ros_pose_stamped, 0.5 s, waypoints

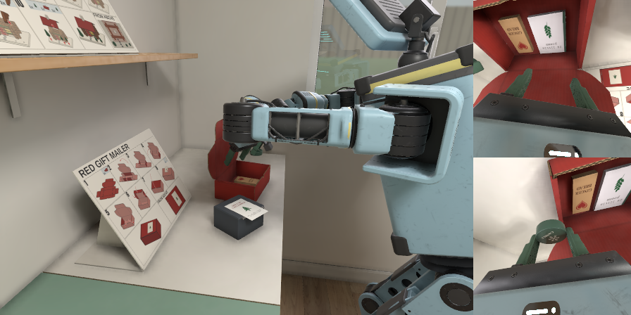R 642 -105 127, 43 14 -89, -31 95 0, 53. L 603 87 147, 49 -2 -87, 6 100 1, 76. Base. Camera -56 930 535, 58 -74 -34, -79 -62 2
right_pose: {position: {x: 0.6418, y: -0.1046, z: 0.1269}, orientation: {x: -0.154, y: 0.960, z: 0.037, w: 0.231}}
right_gripper: {position: 0.0533}
left_pose: {position: {x: 0.6031, y: 0.0874, z: 0.1466}, orientation: {x: 0.029, y: 0.968, z: -0.002, w: 0.251}}
left_gripper: {position: 0.0761}
base: {forward: 0.0000, left: 0.0000, turn_left: 0.000}

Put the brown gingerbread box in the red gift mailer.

right_pose: {position: {x: 0.6119, y: 0.0400, z: 0.1173}, orientation: {x: -0.153, y: 0.956, z: 0.039, w: 0.248}}
right_gripper: {position: 0.0450}
left_pose: {position: {x: 0.5891, y: 0.1937, z: 0.1646}, orientation: {x: 0.135, y: 0.961, z: -0.029, w: 0.239}}
left_gripper: {position: 0.0821}
base: {forward: -0.0001, left: 0.0000, turn_left: 0.000}
